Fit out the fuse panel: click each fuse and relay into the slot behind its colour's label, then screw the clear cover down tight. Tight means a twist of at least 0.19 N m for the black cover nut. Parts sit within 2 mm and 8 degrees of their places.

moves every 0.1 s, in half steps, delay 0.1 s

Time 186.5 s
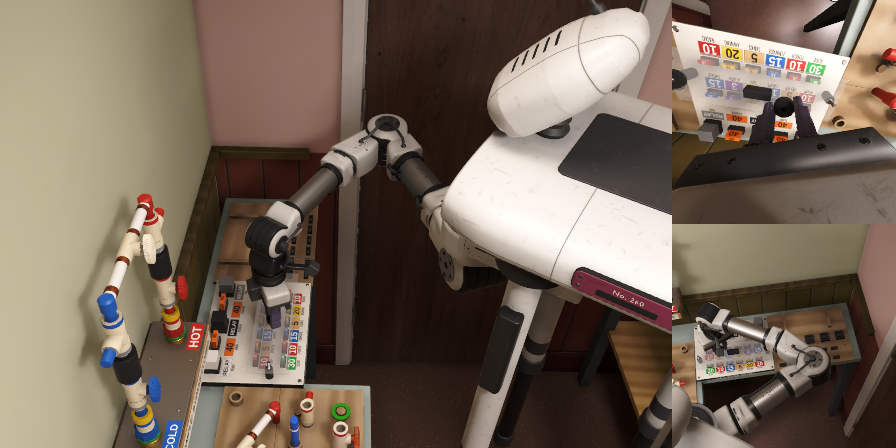C541 R472768476499600500542500409026e532700546

R495510407500452500500
R496514434499456502500
R498514462497460501500
R500508484498476499500
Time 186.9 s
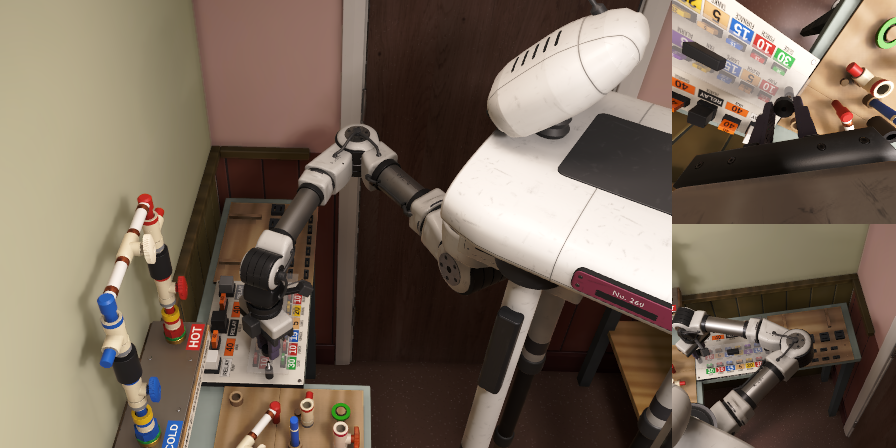C541 R472770459499600500569501428026e516701538

hold
hold
R500500500500500500500
R500502500500498500500
R499508497500492500500
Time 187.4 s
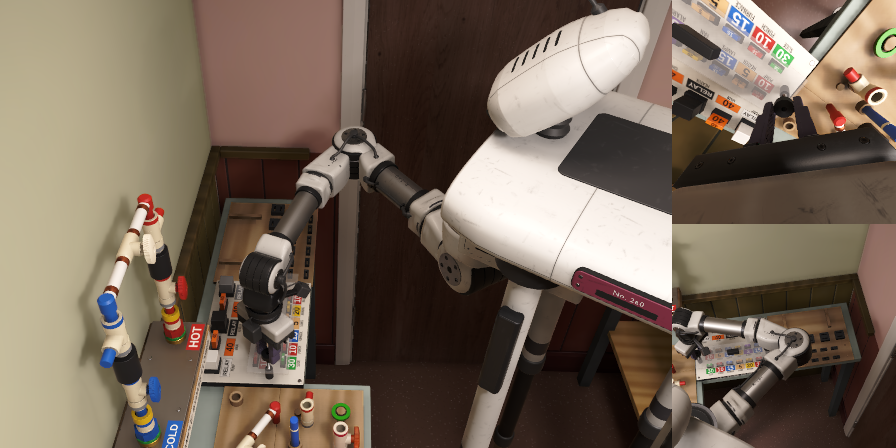C541 R472770457500600500574500433026e515702537

R499516497500488500500
R499520497500486500500
R498522499499488502500
R500520500499492502500
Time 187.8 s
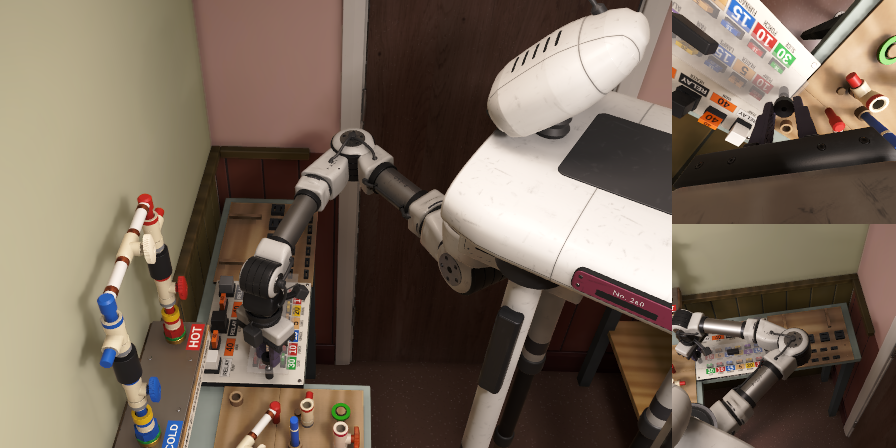C541 R471773457500600500579500439026e514704537

R500520500
R500512500
hold
hold
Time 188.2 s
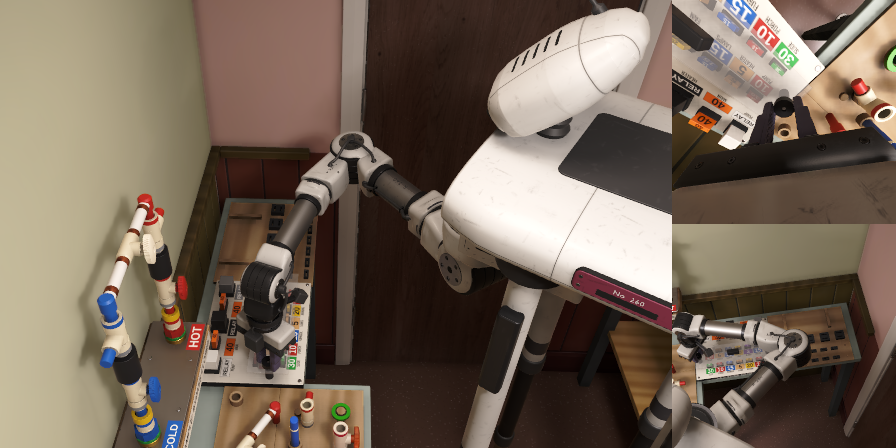C541 R471776457499600499581500442026e514705537

R500506500500546500500
R500506500500592500500e498514499
R500506500500616500500
R500504500500618500500
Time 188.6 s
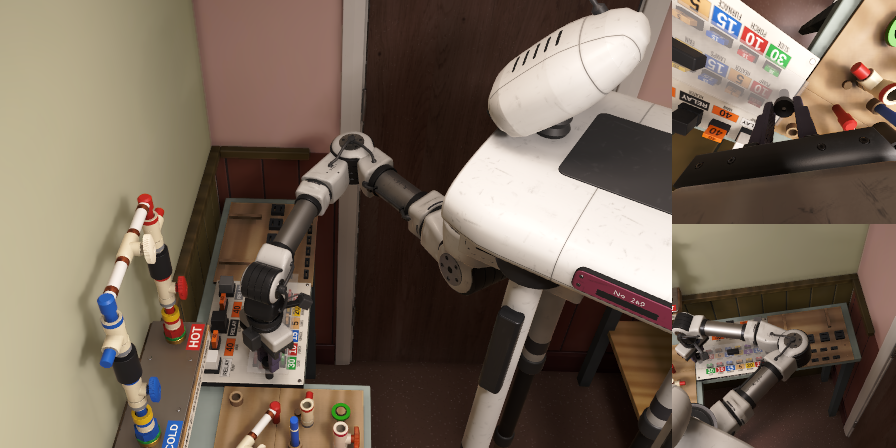C541 R471776457499600499560500420026e514706537

R500504500500618500500
R500504500500618500500e500516500
R500504500498618499500
R500504500498620499500
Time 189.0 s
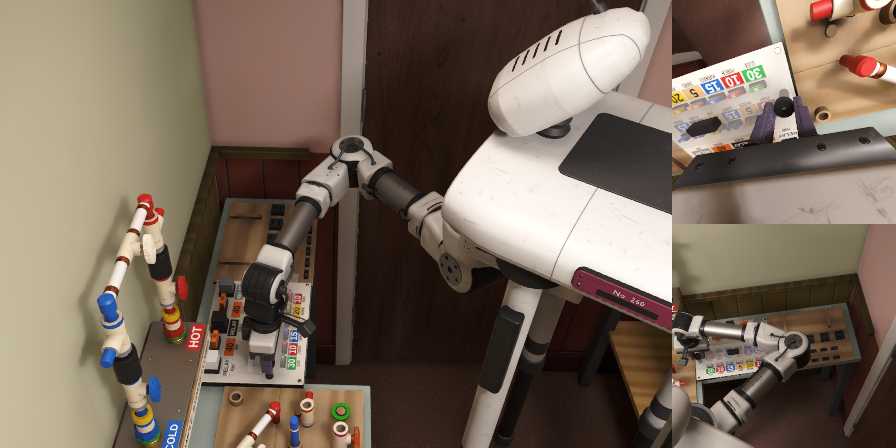C541 R471776457499600500482500402026e514708537

R500504500498620499500e503518502
R500504500498618499500
R500504500498618499500
R500504500498620499500e503522499
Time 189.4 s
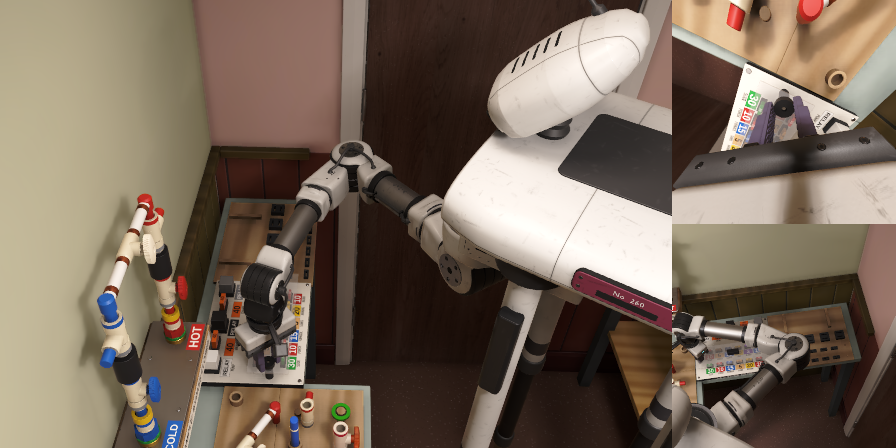C541 R471777457499600500415499447026e514711537

R500504500498620499500
R500504500498618499500
R500504500498618499500e504522500
R500504500499620502500
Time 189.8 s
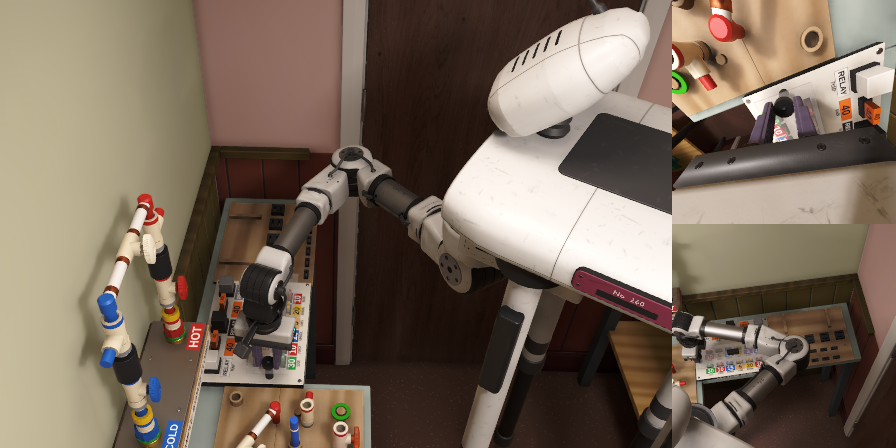C541 R471777457500600500404500527026e514714536

R500504500499620502500e506526501
R500504500497618501500
R500504500499618502500
R500504500499620502500
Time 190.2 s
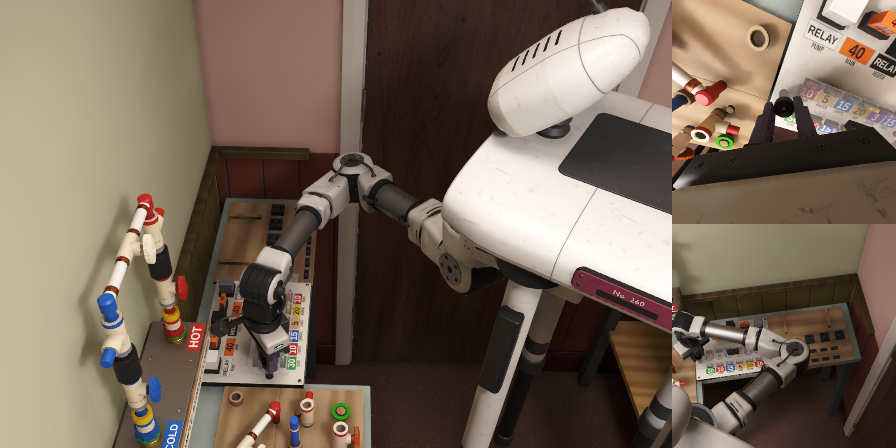C541 R471777457500600500456500590026e515719536

R500504500497620501500e506530497
R500502500500618500500
R500502500499618502500
R501502498497620501500e508530498
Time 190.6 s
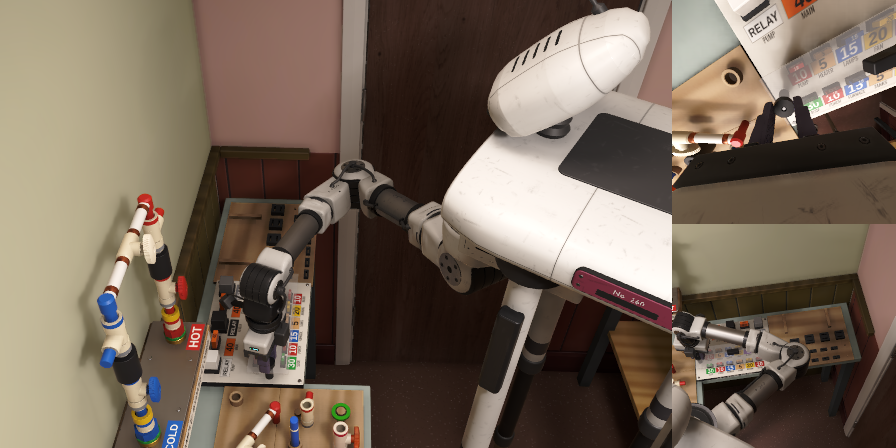C541 R471777457500600500537500593026e516723536

R499502497497620501500
R499502497499618502500
R499502497499618502500e506534494
R499502497499610502500
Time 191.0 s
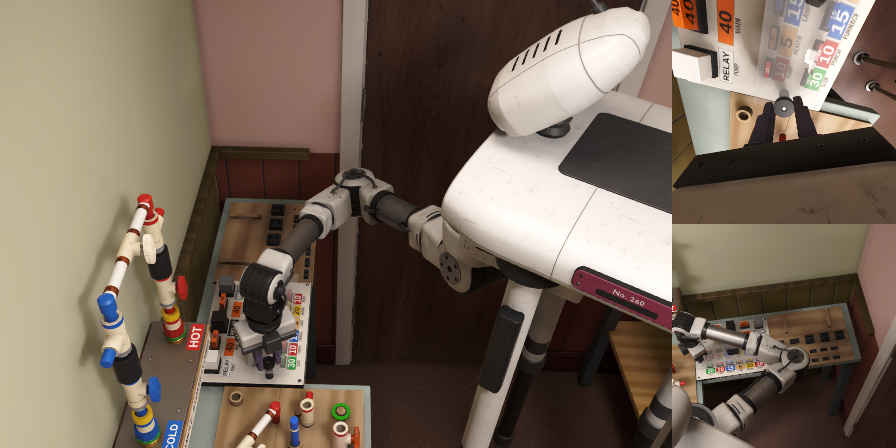C541 R471777457500600500594500535026e516728535

R499502497499572502500
hold
R498502499499506502500
hold
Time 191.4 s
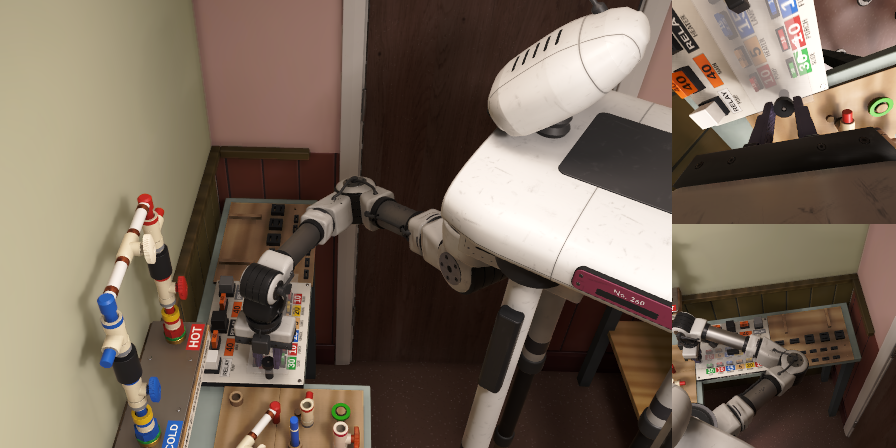C541 R472777457500600500599500484026e517732534

R499502497499502502510
hold
R499502497499500502500
hold
R498502499
hold
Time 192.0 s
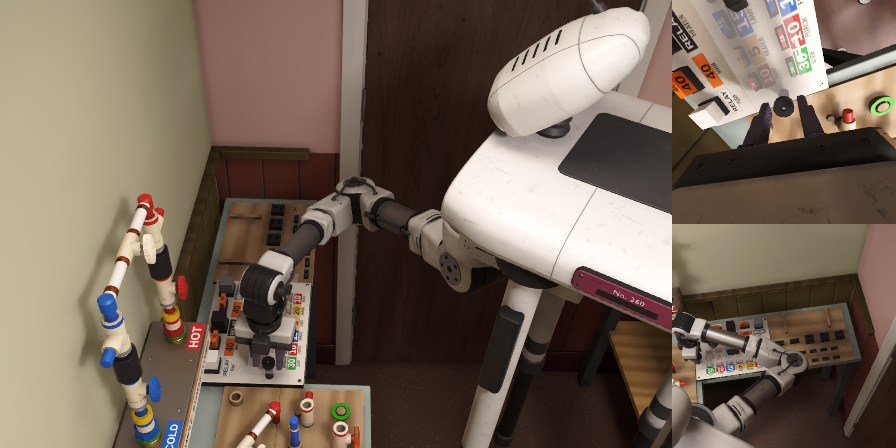C541 R471777457500600500599500484036e517732534

R499500502500496500500
R500500500500474500500
R500500500500448500500
R500500500500418500500
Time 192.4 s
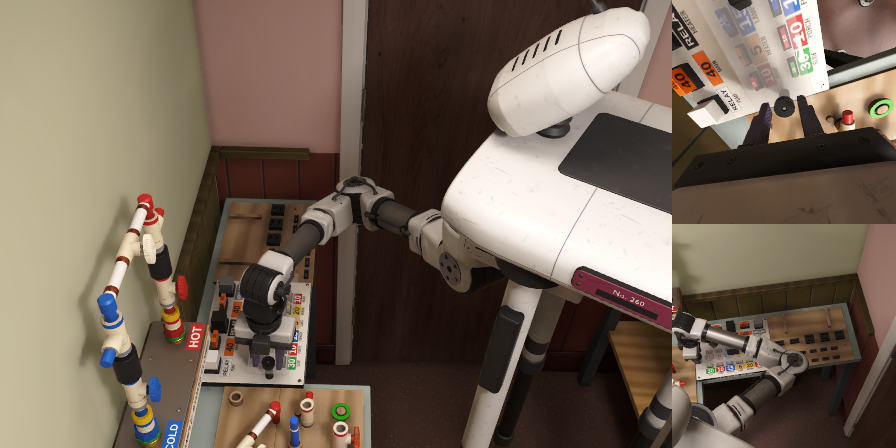C541 R471777457499600500600500490036e517732534

R500500500500396500500
R500500500500384500500
R500500500500382500500e497476505
R500500500500384500500
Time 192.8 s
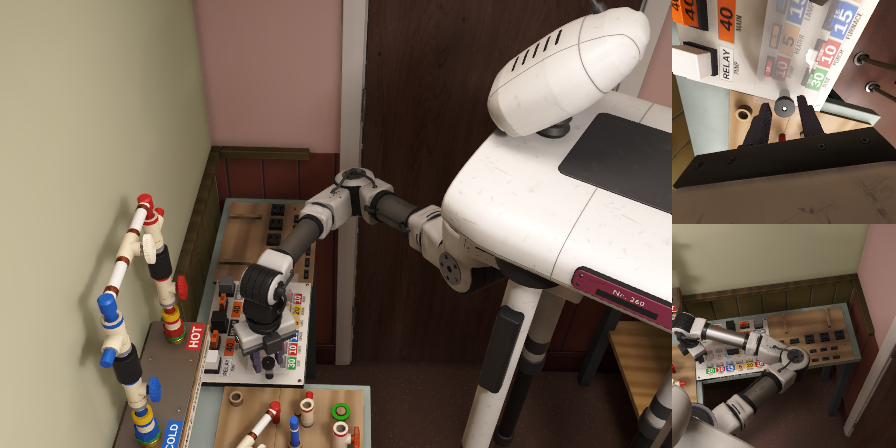C541 R471777457500600499583501555036e516726536

R502500501500384500500
R500500500500382500500e498480503
R500500500500382500500
R500500500500384500500
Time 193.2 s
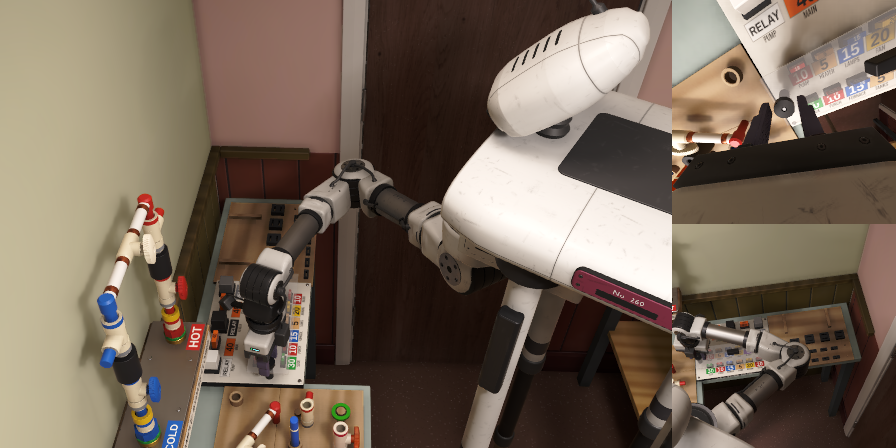C541 R471777457500600500515500599036e516722536

R500500500500384500500
R500500500500382500500e500484504
R500500500499382502500
R500500500500382500500
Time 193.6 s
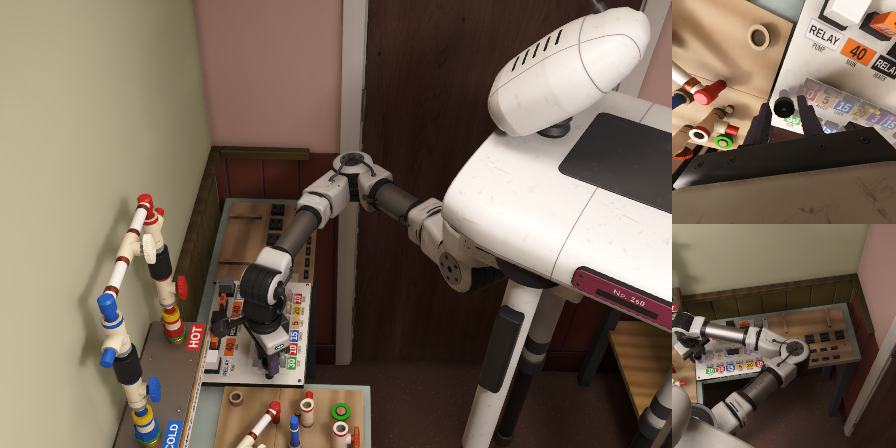C541 R471777457500600500437500578036e515717537

R500498500500382500500
R500500500500384500500
R501500503500384500500e500490500
R500500500500382500500
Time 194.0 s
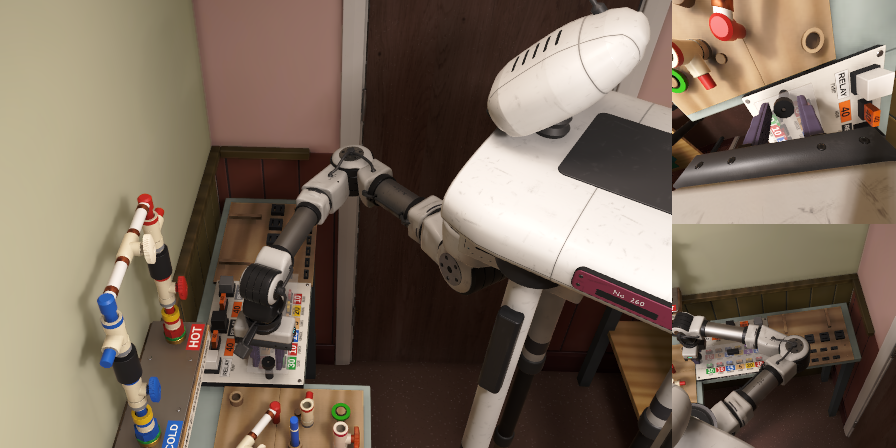C541 R471777457500600500400500505036e515713537

R500500500500382500500
R500500500500384500500
R500500500500384500500
R500500500500382500500e498490499
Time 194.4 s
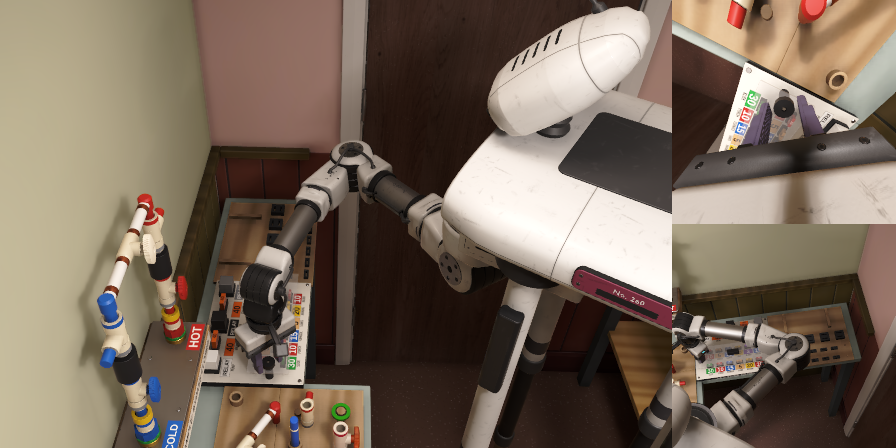C541 R471777457500600500429500430036e514710537

R500500500500386500500
R500500500500404500500
R500500500500426500464
R500500500500452500500
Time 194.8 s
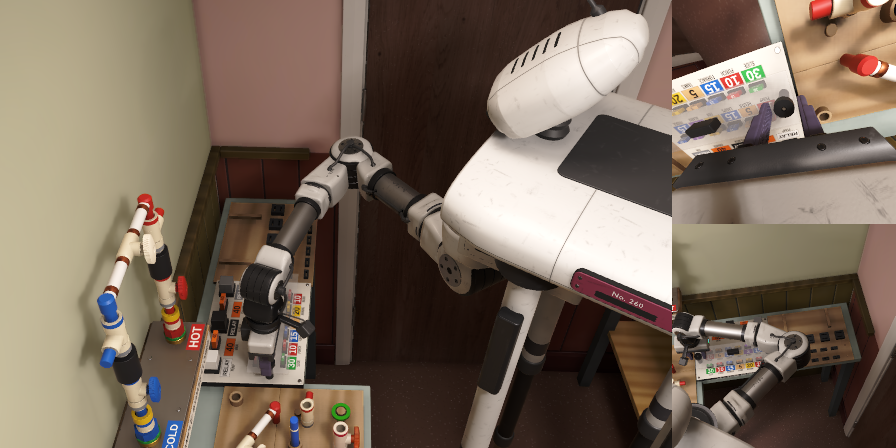C541 R471777457499600500499500400036e514708537

R500500500500474500500
R500500500500490500500
hold
hold
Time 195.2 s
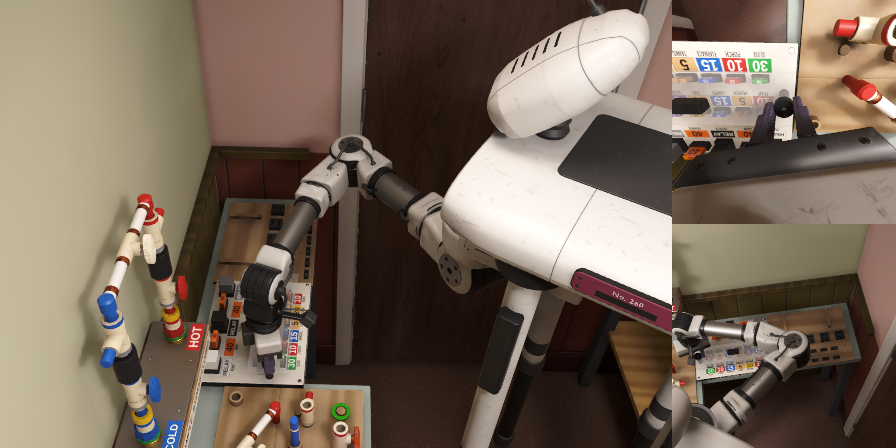C541 R471777457499600500522500403025e514707536

R500500500500500500500
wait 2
R500500500500528500500
R500500500500560500500
R500500500500590500500e502514501
R500500500500606500500
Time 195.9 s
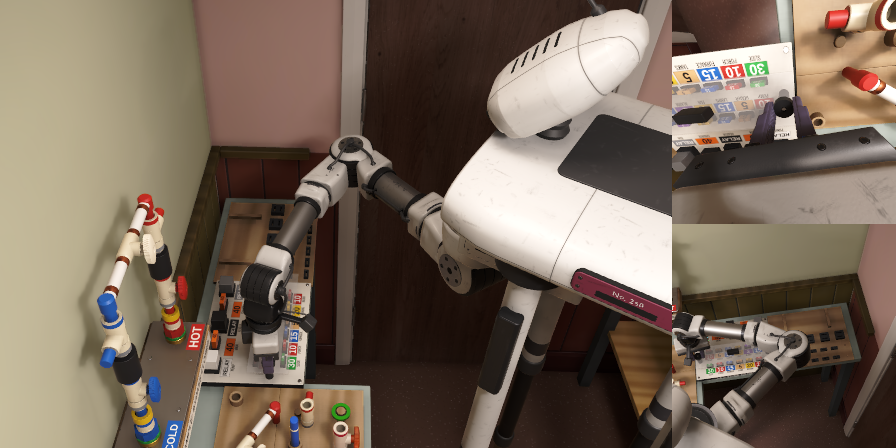C541 R471777457499600500503500400025e514707536

R500500500500614500500
R500500500500616500500
R500500500500618500500e503520502
R500500500500618500500
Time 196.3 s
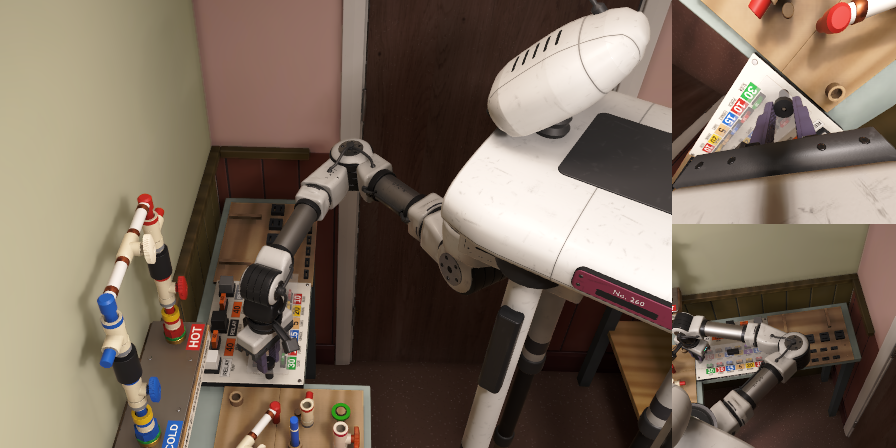C541 R471777457500600500432500427025e514710537

R500500500500618500500
R500500500500616500500
R500500500500616500500
R500500500500618500500e501520498
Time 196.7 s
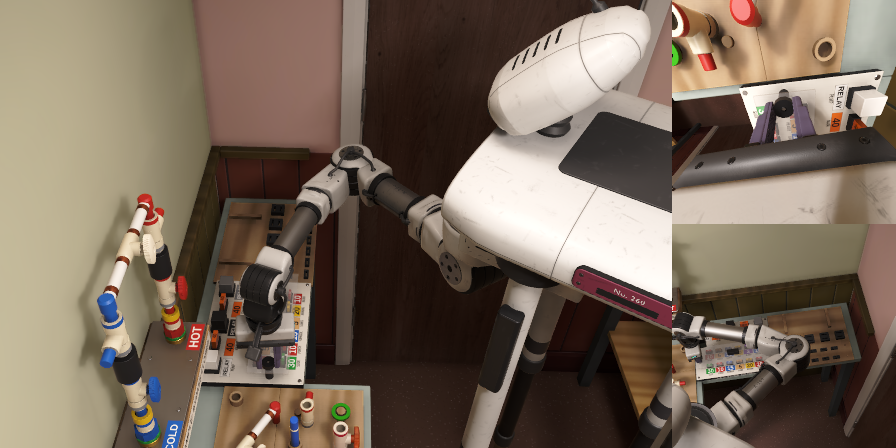C541 R471777457500600500400500502025e515713537

R500500500500618500500
R500500500500618500500
R500500500500616500500
R500500500500616500500e504524500
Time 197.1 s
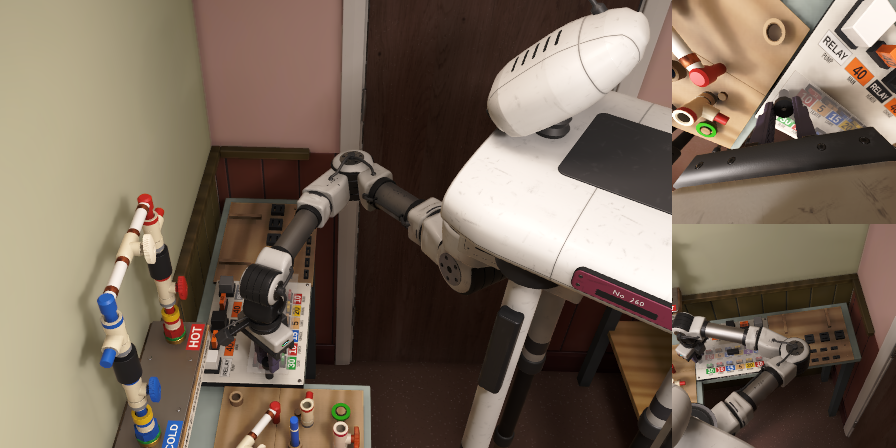C541 R471777457500600500434500575025e515717537

R498498499500618500500
R498498499499618502500
R498498499499618502500
R498498499500618500500e504526498
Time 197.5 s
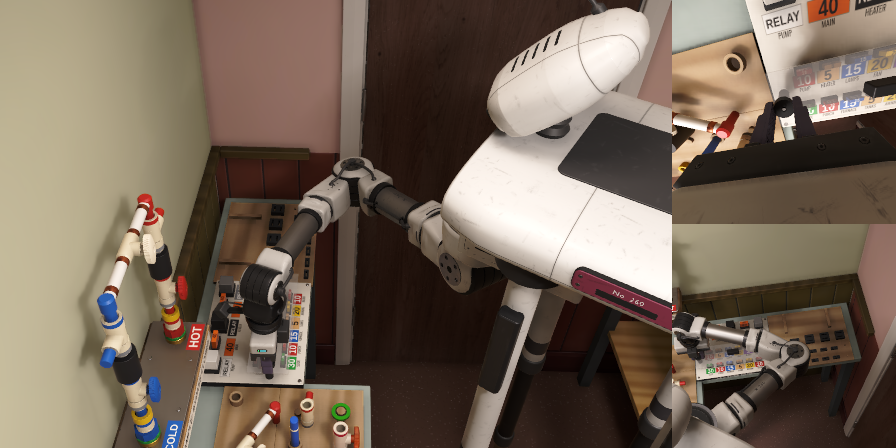C541 R471777457500600500512500599025e516721536

R498498499499618502500
R498498499499616502500
R498498499499616502500
R498498499499614502500
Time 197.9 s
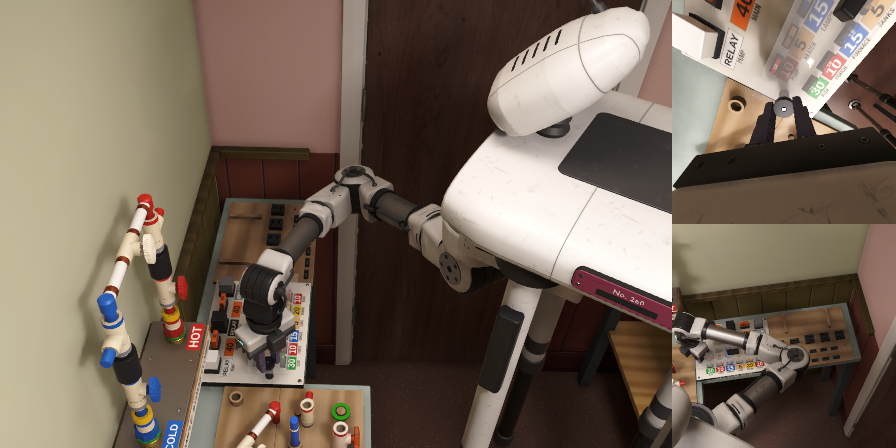C541 R471777457500600500581500558025e516726536

R498498499499600502500e505526496
R498498499499578502500
R498498499499546502500
hold
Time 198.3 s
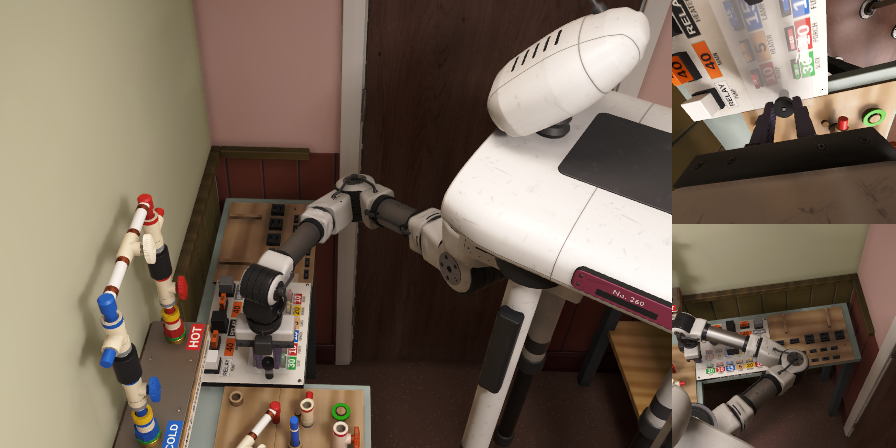C541 R471777457500600500600500492025e517731535

hold
hold
R498498499499500502511
hold
hold
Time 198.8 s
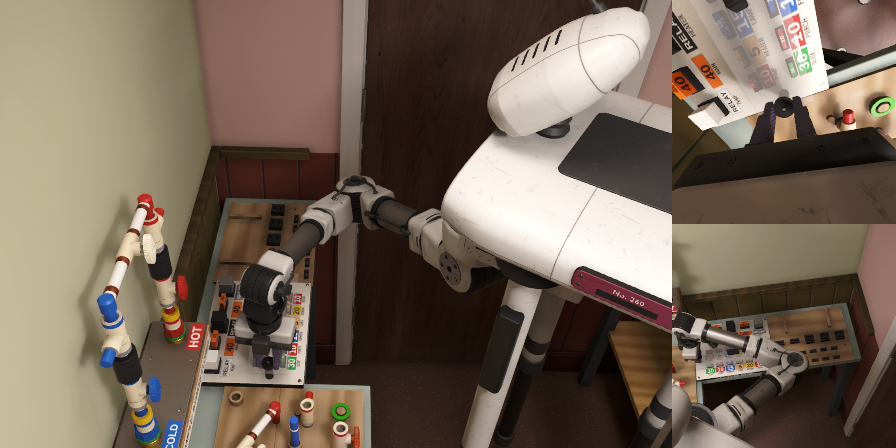C541 R471777457500600500599500484025e517732535

hold
R500500500500486500500
R500500500500462500500
R500500500500434500500
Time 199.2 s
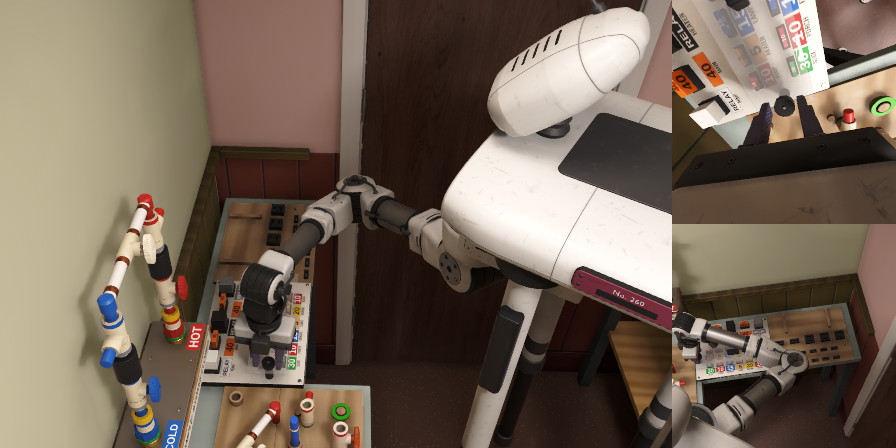C541 R471777457499600499599501487036e517731535

R502500501500406500500
R502500501500390500500e496478502
R500500500502384501500
R500500500500382500500
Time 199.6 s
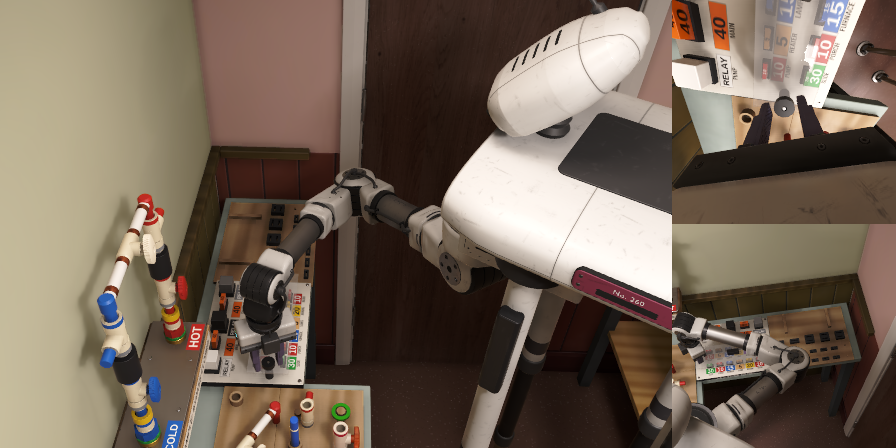C541 R471777457500600499589501545036e517727536

R500500500500382500500
R500500500500384500500e498480503
R500500500500384500500
R500500500500382500500
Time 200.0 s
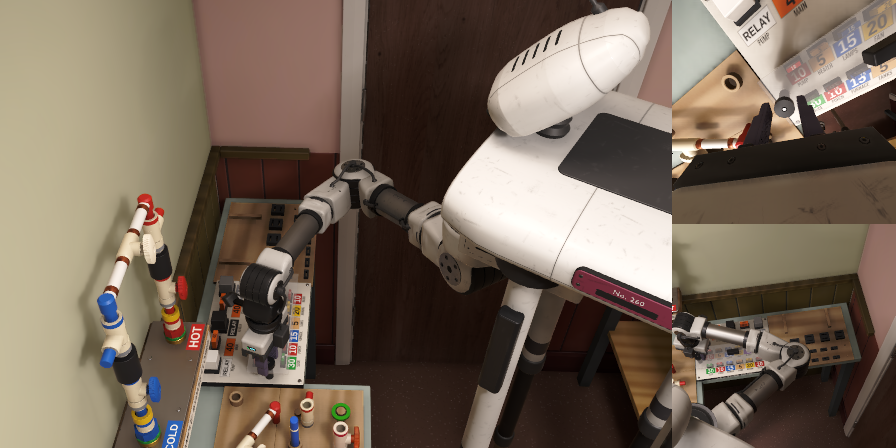C541 R471777457500600500526501596036e516722536

R500500500500382500500
R500500500500382500500e497484501
R500500500500384500500
R500500500500384500500
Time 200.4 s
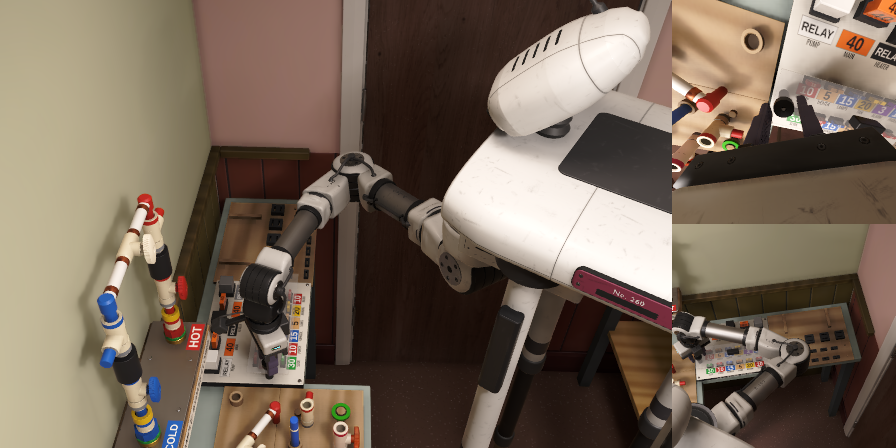C541 R471777457500600500446500584036e515718536

R502500501500382500500
R500500500500382500500
R500500500500382500500e501490503
R500500500500384500500
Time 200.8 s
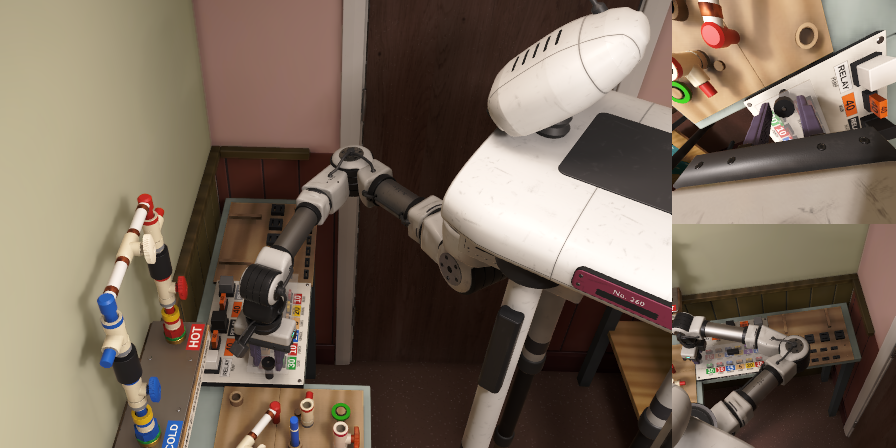C541 R471777457500600500401500517036e514713537

R500500500500384500500
R500500500500382500500
R500500500500382500500
R500500500500382500500e500494500
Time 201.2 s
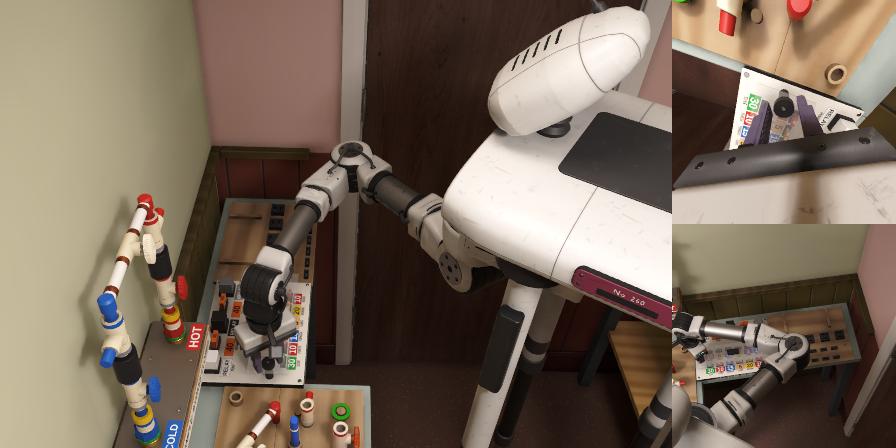C541 R471777457499600500421500438036e514710537

R500500500500384500500
R500500500500384500500
R500500500500382500500
R500500500500394500500
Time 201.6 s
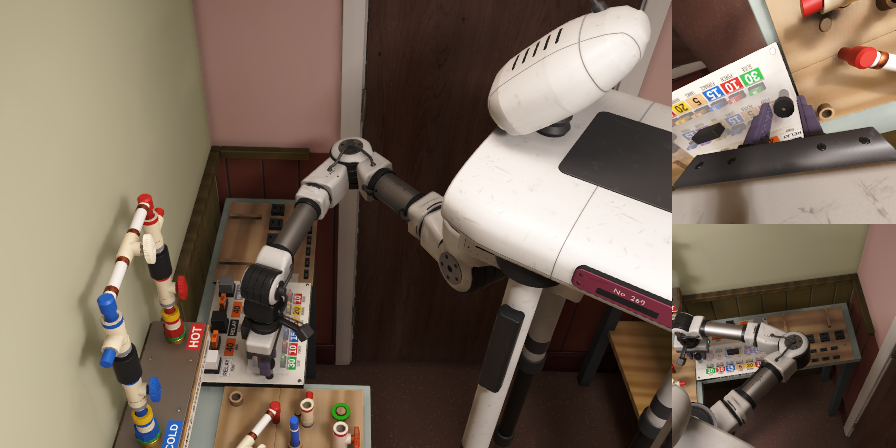C541 R471777457499600500493500400036e514708537

R500500500500416500500
R500500500500442500464e500500500
R500500500500466500500
R500500500500484500500
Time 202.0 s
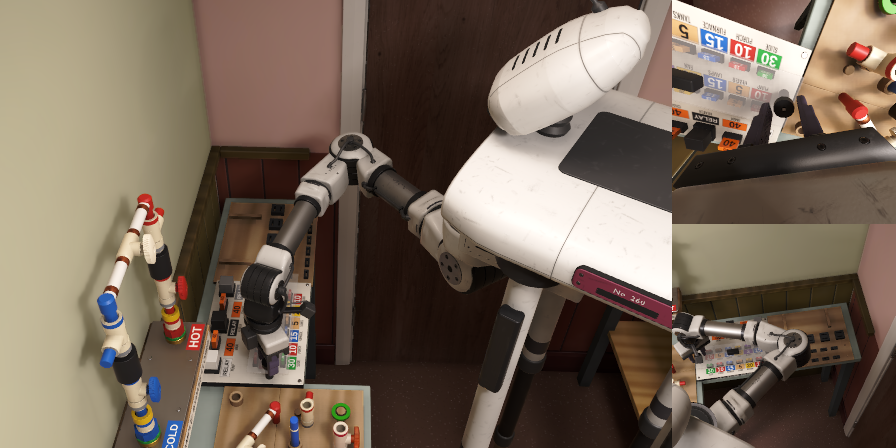C541 R471777457499600499552500415036e514706536

hold
hold
R500500500500500500500
hold
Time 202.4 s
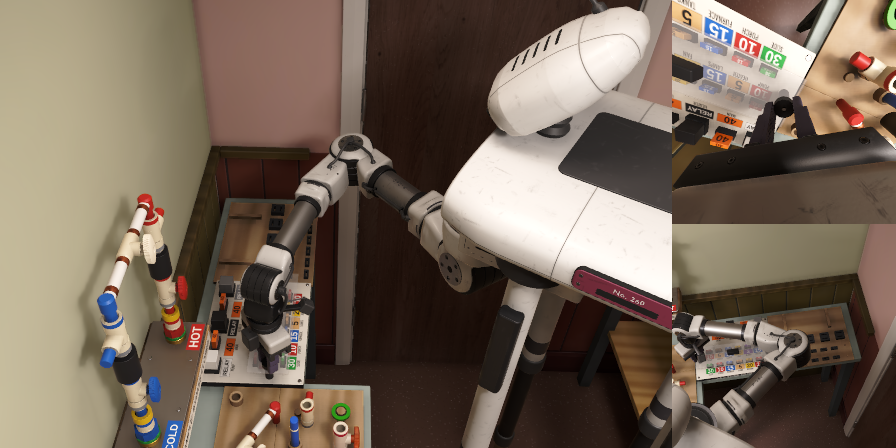C541 R471777457499600499558500419025e514706537

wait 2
R500500500500526500500
R500500500500558500500
R500500500500588500500
R500500500500606500500e500510500
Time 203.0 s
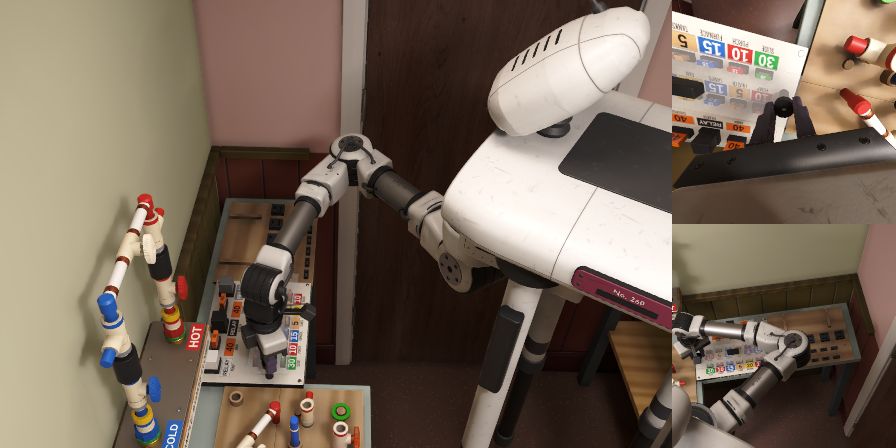C541 R471777457499600499535500406025e514707537

R500500500500614500500
R500500500500616500500e502518501
R500500500500616500500
R500500500500618500500
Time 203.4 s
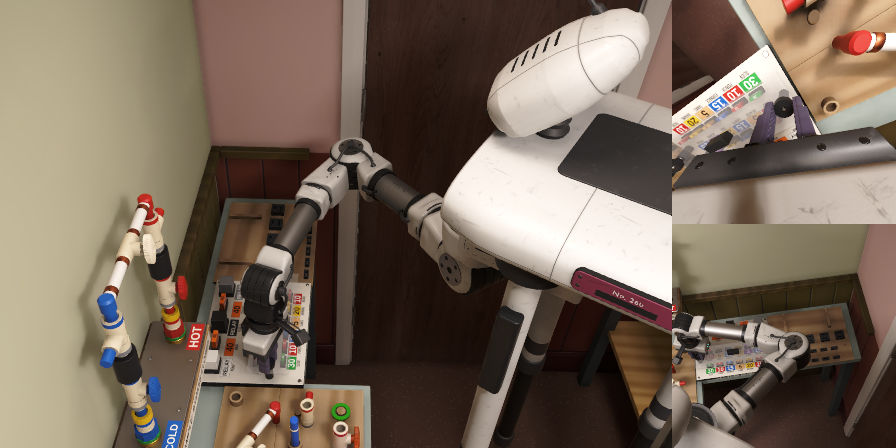C541 R471777457499600500456500410025e514709537

R500500500498618499500
R500498500498618499500
R500498500498618499500e503516502
R500498500498618499500
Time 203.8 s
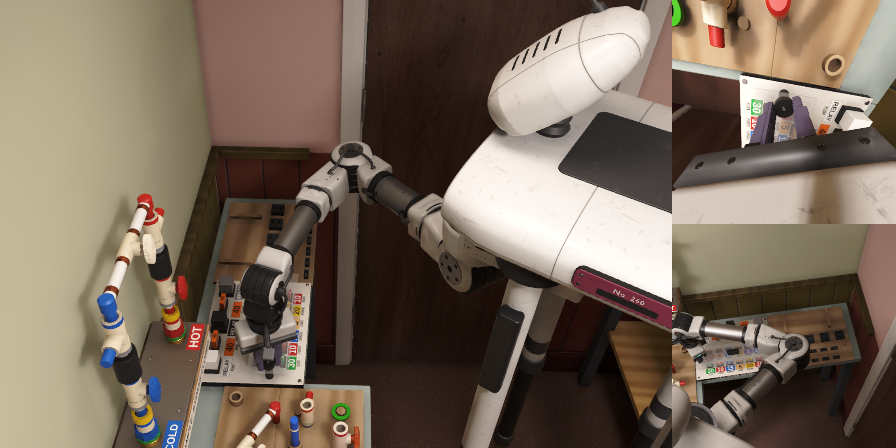C541 R471777457499600500404499472025e514711537

R500498500498616499500e503520499
R500498500498616499500
R500498500498618499500
R500498500497618501500e506520501
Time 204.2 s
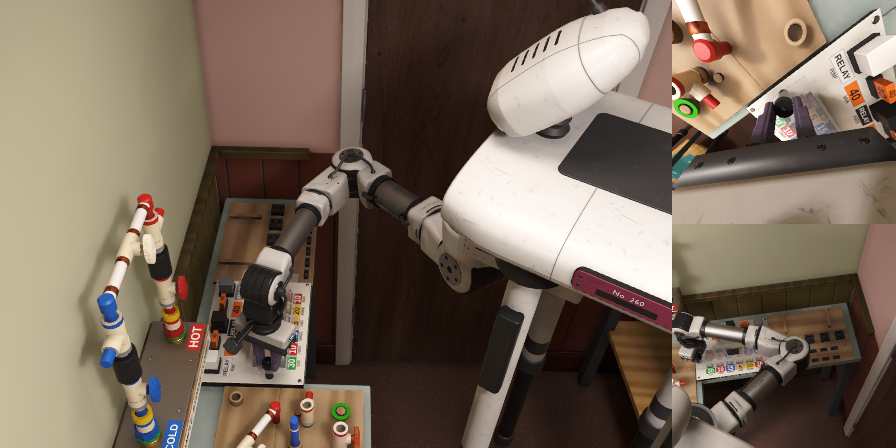C541 R471777457500600500415500552025e515715537

R500498500497618501500
R500498500497618501500e505524498
R500498500499616502500
R498498499499616502500
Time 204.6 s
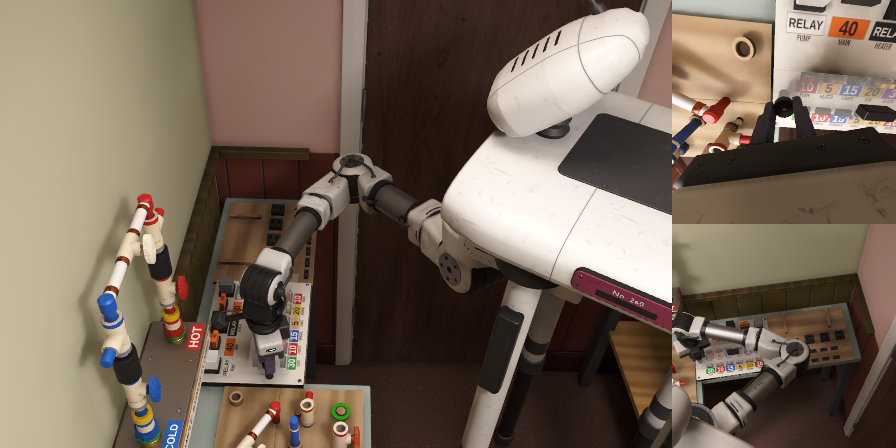C541 R471777457500600500482500598025e515719536

R498498499499618502500e505528498
R498498499499618502500
R498498499499618502500
R498498499499616502500
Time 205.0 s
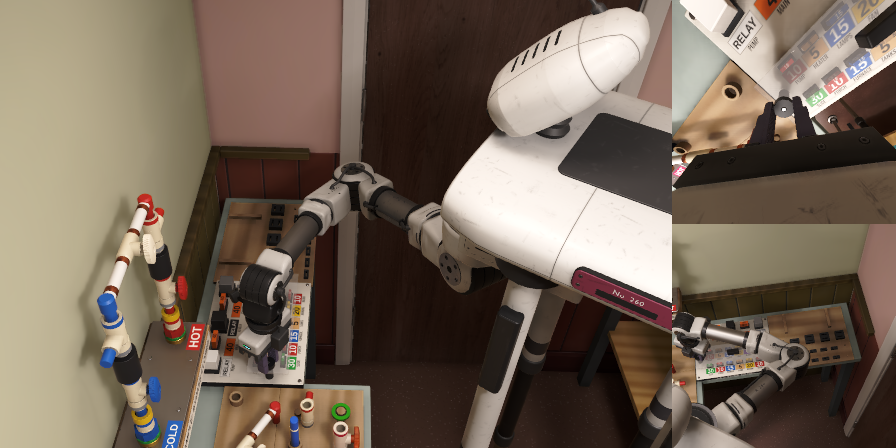C541 R471777457500600500560500580025e516724536

R498498499499616502500
R498496499499614502500e506532494
R498496499499598502500
R498496499499576502500
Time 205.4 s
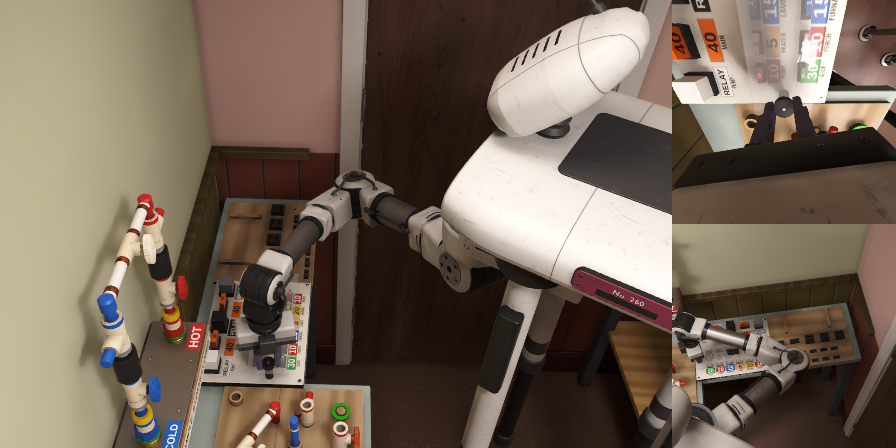C541 R471777457500600499599500511025e517729535

R498496499499544502500
hold
hold
R498496499501500503500
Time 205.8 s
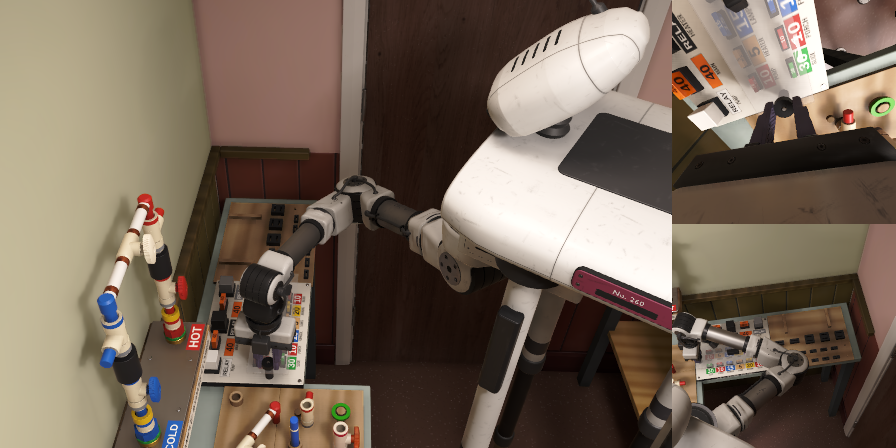C541 R471778457500600499599500484025e517732535

hold
hold
R498496499501498503511
hold
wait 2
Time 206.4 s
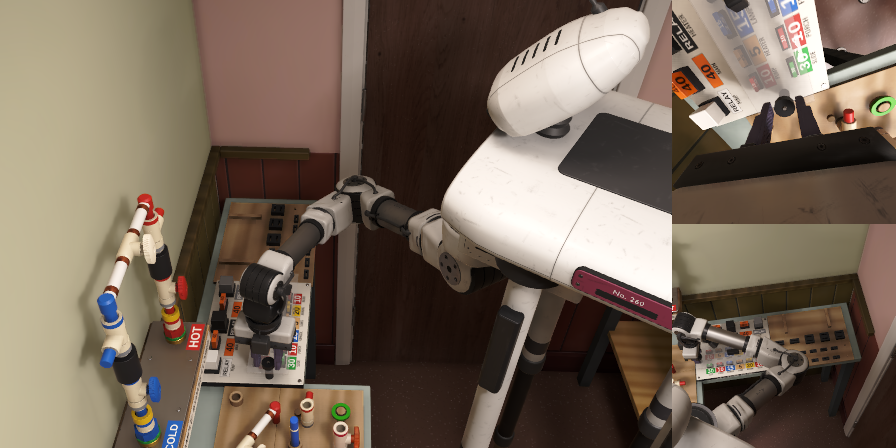C541 R471777457500600499599500484036e517732535

R500502500500496500500
R500502500500476500500
R500500500500450500500
R502500501500418500500
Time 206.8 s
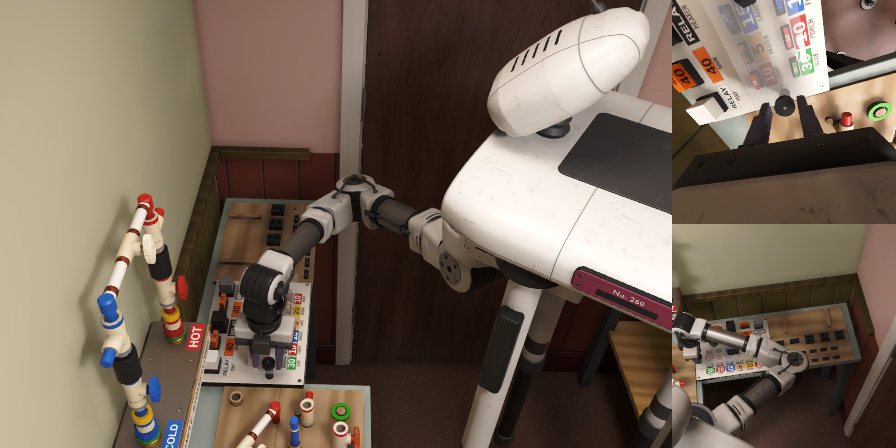C541 R471777457499600499600501495036e517731535

R502500501500396500500
R500500500500386500500
R500500500500384500500e496478502
R500500500500382500500
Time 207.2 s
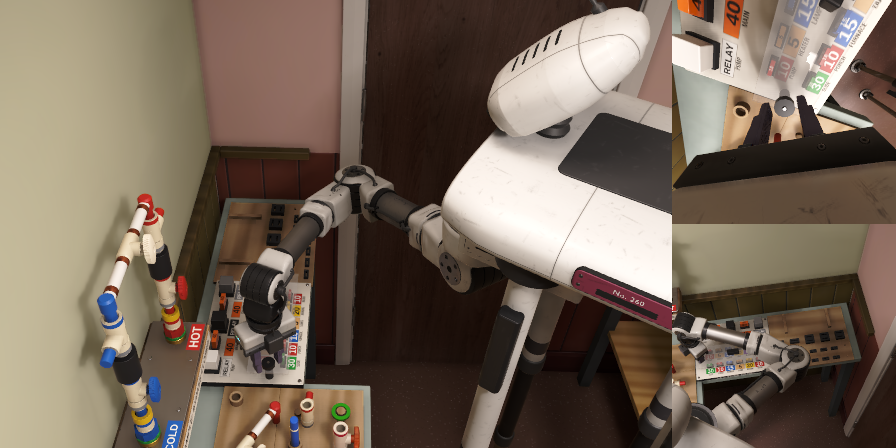C541 R471777457500600499578501563036e516726536

R500500500500382500500
R500500500502382501500
R500500500502384501500e496480502
R501500498500384500500
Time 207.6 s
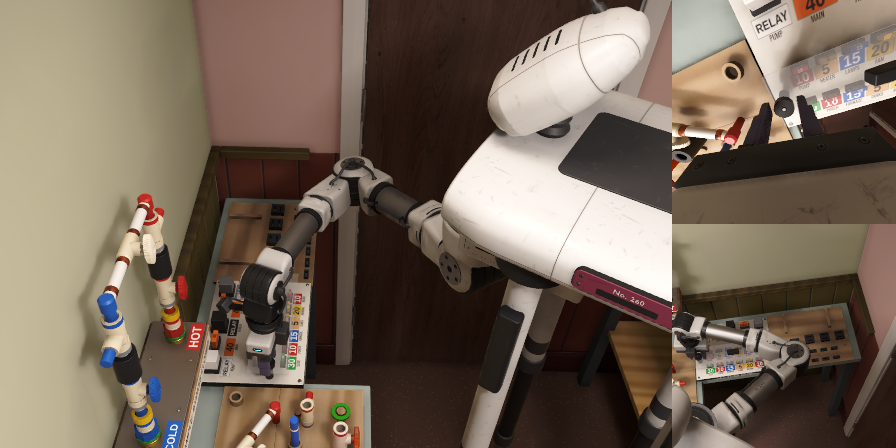C541 R471777457500600500505500600036e515721536

R500500500500382500500
R500500500500382500500
R500500500500382500500e499486502
R500500500500384500500
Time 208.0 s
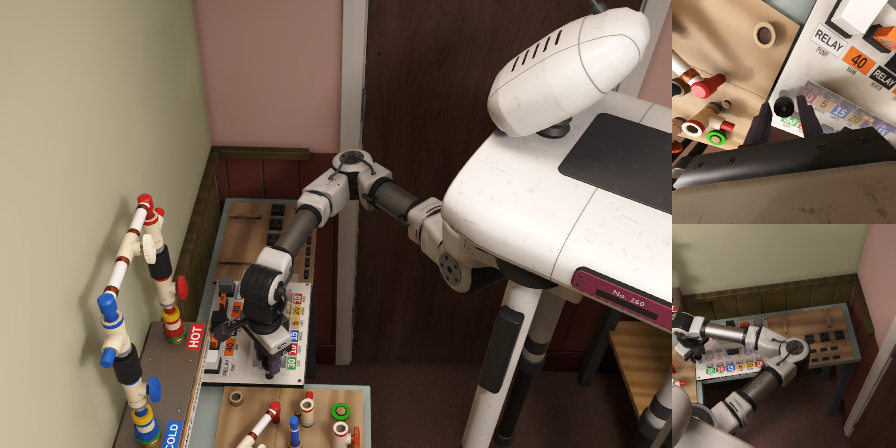C541 R471777457500600500430500571036e515716537

R500500500500384500500
R500498500500382500500
R502500501500382500500
R500500500500384500500e500492500
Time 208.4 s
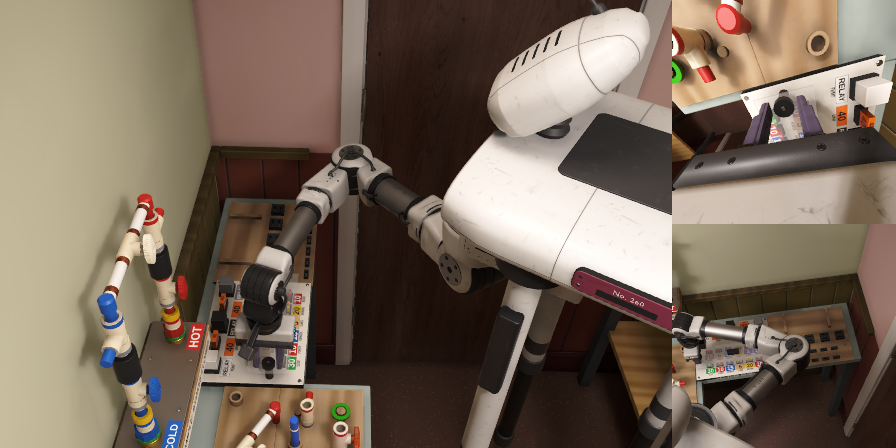C541 R471777457499600500400499496036e514713537

R499500502500384500500
R500500500500382500500
R500500500500382500500
R500500500500382500500e498486499
